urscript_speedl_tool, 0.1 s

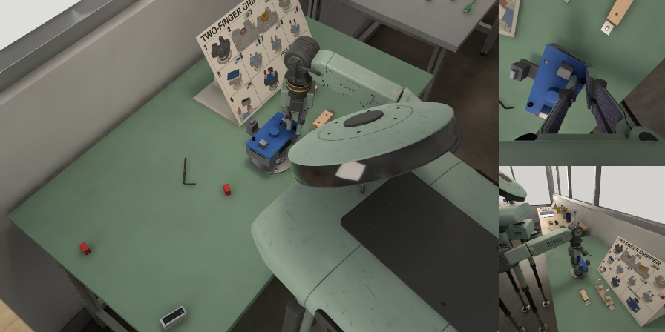R 125 1056 929, 0 100 0, 99 0 -15, 13. Base. Camera 1173, 0 80 60, 100 0 0

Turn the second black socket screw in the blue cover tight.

speedl(in_tool([0.002, -0.004, 0.003, 0.02, -0.01, -2.00]), a=5)
rq_move(227)
set_base([0.000, 0.000, 0.00])
